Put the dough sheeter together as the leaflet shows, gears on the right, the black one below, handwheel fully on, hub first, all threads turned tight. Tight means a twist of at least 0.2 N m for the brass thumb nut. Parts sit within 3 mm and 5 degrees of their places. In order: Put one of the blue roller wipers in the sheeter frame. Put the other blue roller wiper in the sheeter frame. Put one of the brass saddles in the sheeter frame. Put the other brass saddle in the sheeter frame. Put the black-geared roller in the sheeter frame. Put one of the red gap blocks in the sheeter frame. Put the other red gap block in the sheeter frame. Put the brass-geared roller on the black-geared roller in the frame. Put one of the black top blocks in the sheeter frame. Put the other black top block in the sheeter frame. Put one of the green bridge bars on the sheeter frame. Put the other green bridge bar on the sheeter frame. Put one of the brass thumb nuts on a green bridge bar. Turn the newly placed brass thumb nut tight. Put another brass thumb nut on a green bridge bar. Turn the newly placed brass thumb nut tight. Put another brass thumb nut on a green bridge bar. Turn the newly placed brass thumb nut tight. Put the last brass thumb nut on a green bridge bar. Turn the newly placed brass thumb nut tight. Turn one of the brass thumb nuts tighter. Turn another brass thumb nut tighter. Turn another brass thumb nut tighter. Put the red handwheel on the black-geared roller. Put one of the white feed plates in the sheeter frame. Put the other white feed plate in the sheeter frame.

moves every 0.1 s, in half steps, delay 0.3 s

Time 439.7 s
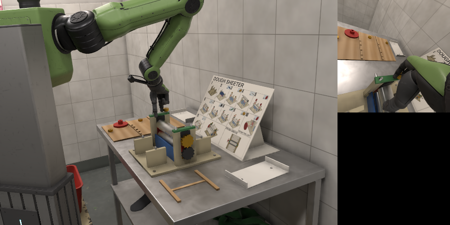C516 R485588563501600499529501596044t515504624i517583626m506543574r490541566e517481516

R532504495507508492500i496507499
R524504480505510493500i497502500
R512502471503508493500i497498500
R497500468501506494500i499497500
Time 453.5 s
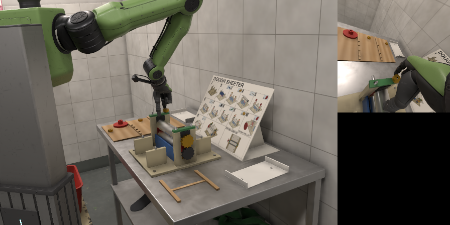C516 R489588566501600500528500596050t515504624i516594625m506543574r490541566e516480518

R497500476499506496500i500494500
R493500477499504496500i501492500
R500500480499504496500
R508500488501502496500i502492501
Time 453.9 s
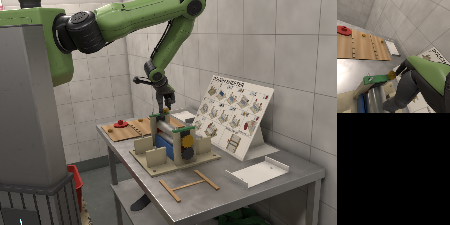C516 R492589564506600501533497594050t515504624i514593625m506543574r490541566e518483513

R512500516500496502500i502496501
R507498541500490508500i501502501
R484496540495488513500i500505500
R462496524493488514500i500505500
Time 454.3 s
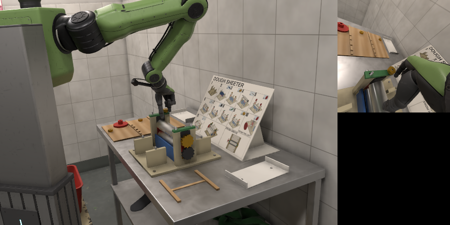C516 R493589561509600501535496593046t515504624i515585625m506543574r490541566e519485510

R467496499
R486498481
R506498482503502497500
R519500492503504495500
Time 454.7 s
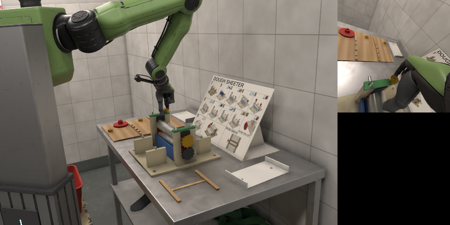C516 R489589568500600499528501596047t515504624i515589625m506543574r490541566e515478521

R520502496503506495500i498497500
R520502490503508493500i497495500
R514502481503508493500i498495500
R507500476501506496500i498494500
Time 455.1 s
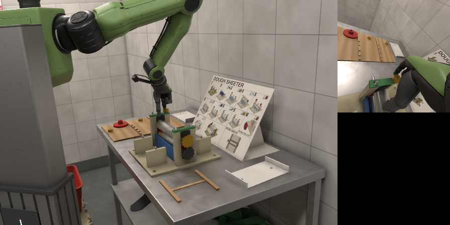C516 R489588566501600500528500596049t515504624i518593625m506543574r490541566e516480518

R497500474499504496500i499493500
R491500477499504496500
R498500482499504496500i502493501
R509500492501504496500i503495501
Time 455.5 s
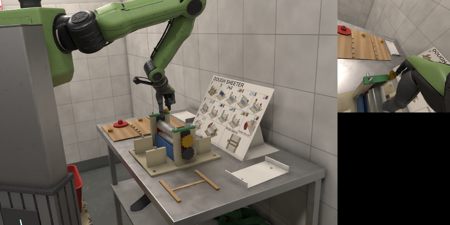C516 R492589564506600502533497594049t515504624i513592625m506543574r490541566e519484512

R512500516500498502500
R510498539500490508500i501501500
R500498537498490509500i500504500
R490498521497492507500
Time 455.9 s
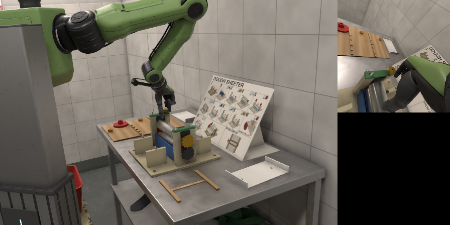C516 R493589561508600501535496593046t515504624i515585625m506543574r490541566e519484512

R491498506
hold
hold
hold
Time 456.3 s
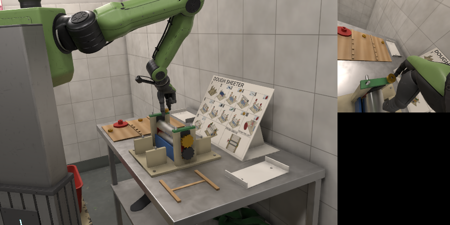C516 R492589568503600500530499595047t515504624i515588625m506543574r490541566e517480517

R501500504t500505500i500496500
R500498508498498498500t500513500i500489500
R500500510i500489500
R500500510498498498500t500511500i500489500
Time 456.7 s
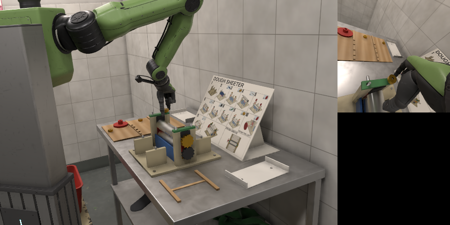C516 R492589568503600501529499596047t515504624i515589625m506543574r490541566e516480518

R500500510497498497500t500508500i500495500
R500498510t500502500i500495500
R498498511498498498500t500502500i500496500
R498500509498498498500t501500500
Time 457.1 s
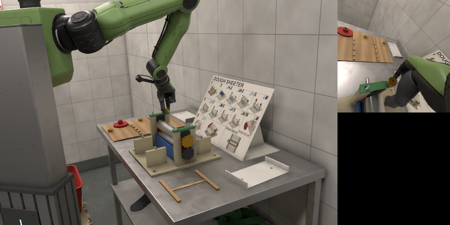C516 R492589571504600499528500596029t515517624i515577626m506543574r490541566e514478523

R499500504t501508499i501491498m500500499r500500498
Rt500502500i500497500m500501500r500499500
R500498498i500502500m500500501
Rm500500501r500500501
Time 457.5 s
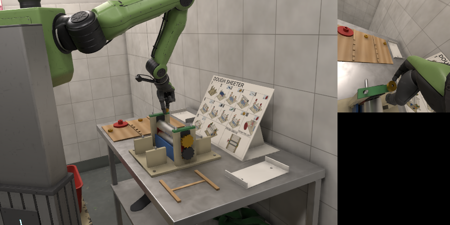C516 R492589573505600498526501596022t515520624i515572626m506543574r490541566e511475529

Rt500503500i500496500
Rt500505500i500496500
Ri500496500
Rt500504500i500496500
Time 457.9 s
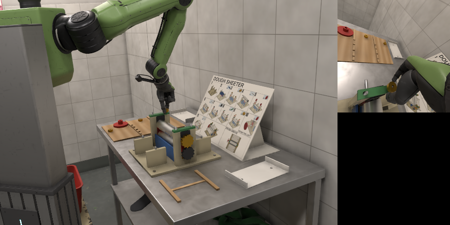C516 R492589574505600498526501596020t515523624i516571625m506543574r490540566e510475530

Rt500499500i500496500
Ri500495500
Rt500501500i500499500
Rt500508498i500494498m500500499r500500499
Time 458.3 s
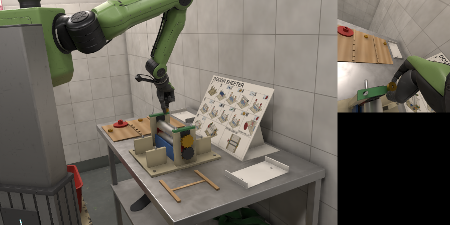C516 R492589574505600498526501596013t515527624i516566625m506543574r490540566e510475530

Rt501515497i502488496m500500497r500500497
Rt501518495i502484494
Rm500500497r500500497
Rt501517495i502484494m500500497r500500497
Ri503484495m500500497
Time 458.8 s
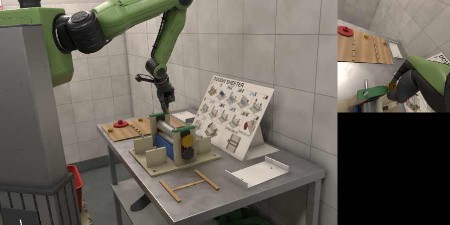C516 R492589574505600498526501596009t515529624i515562625m506543572r490540563e510475530

Rm500500497r500500497
hold
Rm500500497r500501497
hold
Rm500500497r500501498
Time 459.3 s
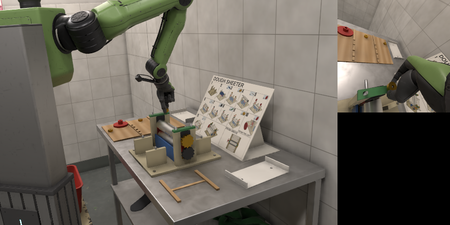C516 R492589574505600498526501596009t515529624i516562625m507544569r490540560e510475530

hold
hold
Rm500501498r500501499
hold
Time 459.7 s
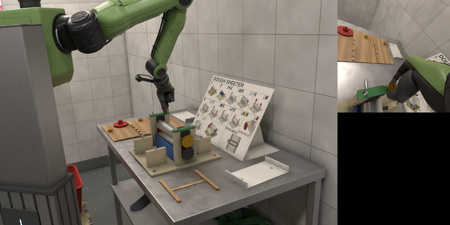C516 R492589574506600498526501596010t515529624i516562625m507544565r490542557e510475530

hold
Rt501509497i501491497m500499502r500499501
Rt500496500i500504500m500499503r500499503
Rt498495500i502505500m500499504
Rt493498500i507503500m500500503r500500503
Rt488502500i512498500m500500503
Rt487507500i513493500r500499502
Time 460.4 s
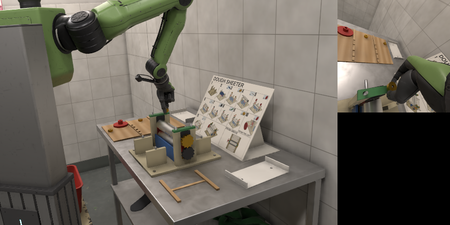C516 R492589574505600498526501596014t515526624i517565625m507543566r490542558e510475530

Rt491508500i508492500
Rt500510500i500490499m500500501
Rt509514499i493486496m500500501r500500501
Rt514516497i491483494m500500501
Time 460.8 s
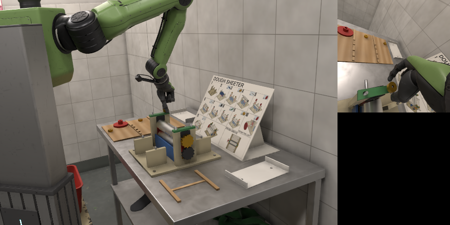C516 R492589574505600498526501596009t502529624i530562625m507543568r490541561e510475530

Rt515511499i492487495
Rt515511498m500500501r500500501
Rt515511497i492487494
Rt515512496
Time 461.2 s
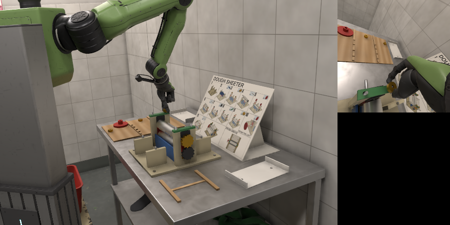C516 R492589574505600498526500596000t503534625i529556625m507543570r490541562e510475530

R502500498500500498500t516514495i494486493
Rt516515495i494486493
Rt516516495i494485493
Rt516517494
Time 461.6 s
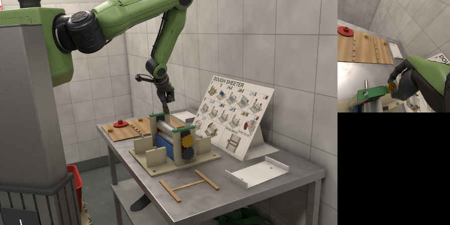C516 R492589574505600498526501597003t504532624i525558626m507543570r490541563e510475529

R499500496
Rt510498500i497502500
Rt509496500i497505500
Rt507496500i498505500
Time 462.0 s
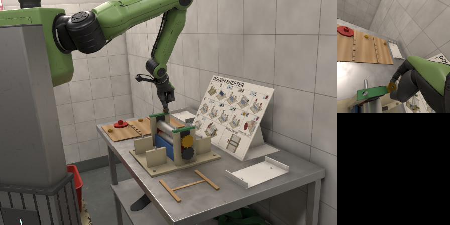C516 R492589574506600498526500597008t508529624i518561625m507543570r490541563e510475529

Rt499498500i504503500
Rt490501500i510499500
Rt485505500i514495500
Rt486508500i512493500
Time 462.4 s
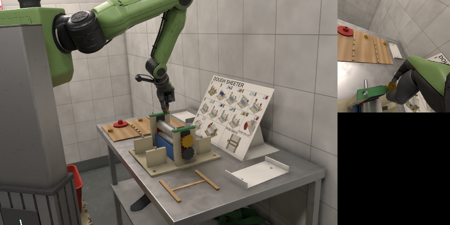C516 R492589573506600498526500597015t515525624i516566626m507543570r490541563e510475530

Rt495510500i504491499
Rt506513499i496487497
Rt513516497i491483494
Rt516511499i492486495
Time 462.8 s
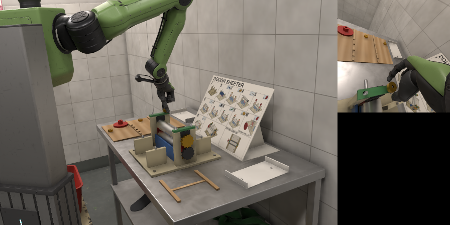C516 R492589574506600498526500597008t500530624i531561626m507543570r490541563e510475530

hold
Rt515511498
Rt515512498i493487494
Rt516512497
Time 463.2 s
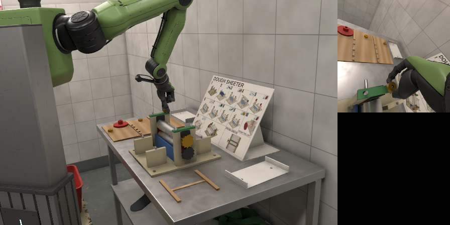C516 R492589573506600498526500597002t503534625i529557626m507543570r490541563e510475530

Rt516513497i492486493
Rt516514496
hold
Rt515514496i496485494
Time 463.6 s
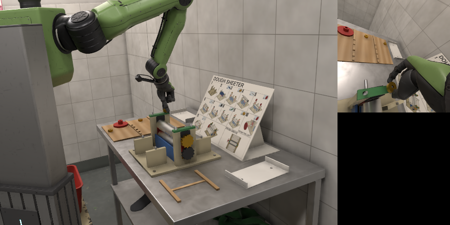C516 R492589574506600498526500597003t503533624i527558626m507543570r490541563e510475530

Rt511516495i497484493
Rt509509498i499491496
Rt505498500i502502499
Rt504493501i503506500
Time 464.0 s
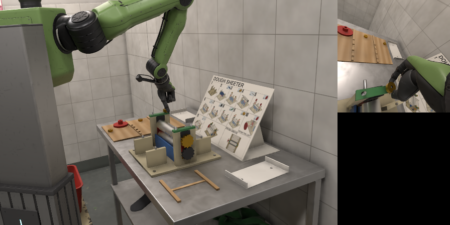C516 R493589574506600498526500597005t504532624i521560625m507543570r490541563e510475529

Rt505493501i500506500
Rt505495500i497504500
Rt506497500i495502500
Rt506499500i494501500
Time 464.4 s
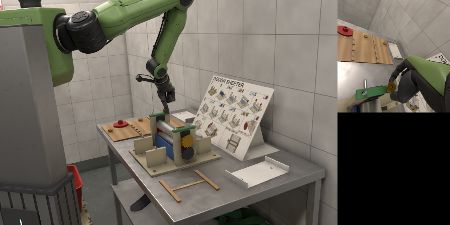C516 R492589573506600498526500597013t508527624i523565625m507543570r490541563e510475530

Rt499500500i500501500
Rt501501500i498501500m500500503r500500502
Rt502501500i498501500m500500504r500499504
Rt503498500i497504500
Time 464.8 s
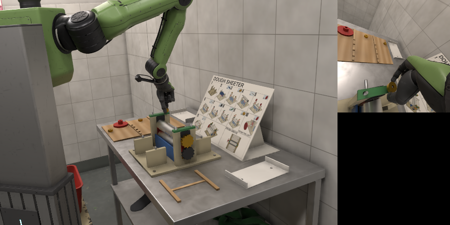C516 R492589574506600498526500597016t513524624i518567625m507543570r490541563e510475530

R500500498496492501500
R498502498494480499500
R498500498491474498500
R496500499491472496500
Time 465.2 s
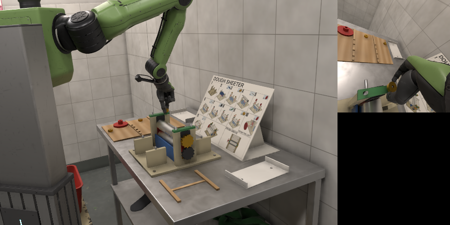C516 R492589574506600498525501597018t515524624i516570625m507543574r490540566e510475530

R496498499493472497500
R496498501493472497500
R498498498496482499500
R500498498498492500500
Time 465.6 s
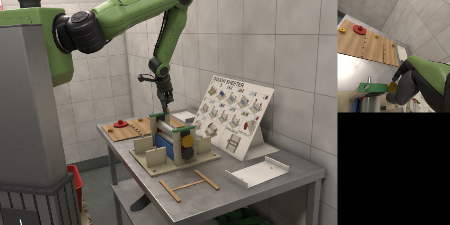C516 R491589574509599493506507600020t515522624i515571625m507543574r490540566e511474529

hold
hold
hold
hold
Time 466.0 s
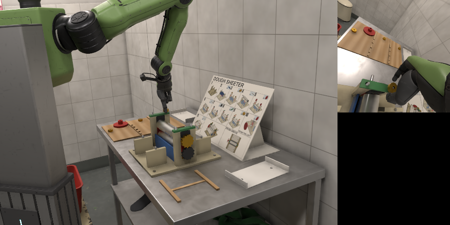C516 R491589574510599491495509599020t515522624i515571625m507543574r490540566e511474527

R499500496
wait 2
R499500496t500502500
Rt500510500i500491500
Rt500512500i500489500
Rt500510500i500489500
R502498498t501504499i500498499r500501499
Rt503517494i503485494m500500497r500500497
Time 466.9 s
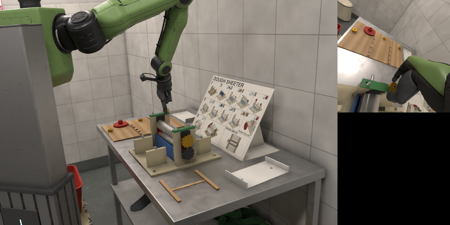C516 R491589573510599491495510599011t514528625i515565625m507543574r490540566e511474527

Rt504530487i505473487
Rt504533485i505471486m500500497r500500497
Rt504536484i505469485m500500497r500500497
Rm500500497r500500497
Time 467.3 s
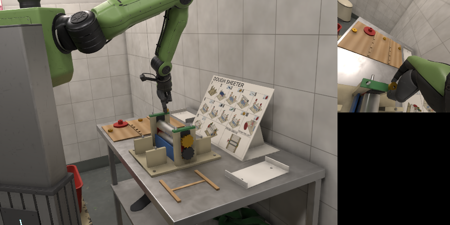C516 R491589573510599491495509599009t515529624i516563625m507544573r490540564e511474527

Rm500500497r500500497
Rm500500497r500501497
hold
Rm500500497r500501498
